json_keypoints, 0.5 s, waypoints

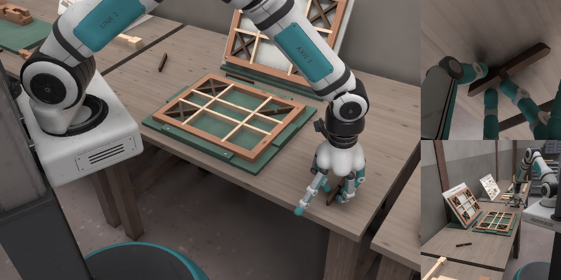R 523 -314 21, 0 0 -100, 39 -92 0, 23, tips 0 -20 147, 113 -37 129, 11 16 147, -11 16 146, -107 -35 135. Base. Camera -15 -822 769, 33 70 -63, 87 -48 -8
{"arm": {"points": [522.3, -314.3, 140.9, 514.0, -294.3, 20.9, 531.0, -334.0, 20.9], "thumb": [0.0, -19.7, 146.7], "index": [112.7, -36.6, 129.0], "middle": [11.4, 16.0, 146.7], "ring": [-11.2, 15.9, 146.3], "little": [-106.7, -34.7, 134.7]}, "base": [0.0, 0.0, 0.000]}

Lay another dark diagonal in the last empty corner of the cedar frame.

{"arm": {"points": [522.4, -315.2, 140.9, 516.9, -301.8, 20.9, 528.2, -328.3, 20.9], "thumb": [0.0, -11.6, 146.8], "index": [112.3, -36.6, 129.4], "middle": [6.9, 8.9, 147.0], "ring": [-7.5, 10.1, 146.4], "little": [-112.7, -36.7, 128.7]}, "base": [-0.3, 0.0, 0.000]}
